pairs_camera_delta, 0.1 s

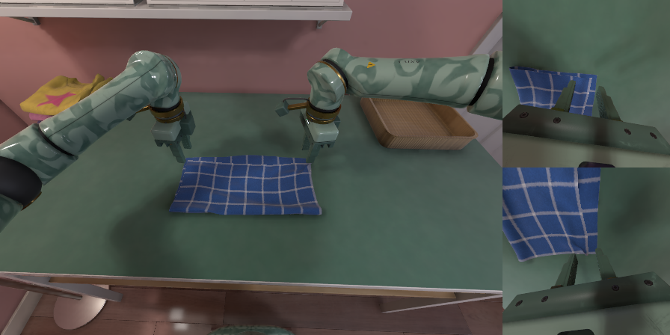R 150 -40 548, 0 61 79, -13 -79 60, 35. L -178 -43 551, 0 61 79, 13 -78 61, 40. Base. Head 0 52. Camera 459, 0 -62 -78

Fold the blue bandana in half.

R: position x=-8 y=+3 z=-14 rotation rx=+0.0 ry=-4.3 rz=-5.5 grip=+4 | L: position x=-2 y=-5 z=-8 rotation rx=+0.0 ry=+4.3 rz=+5.5 | base forward=+0 left=+0 turn_left=+0.0
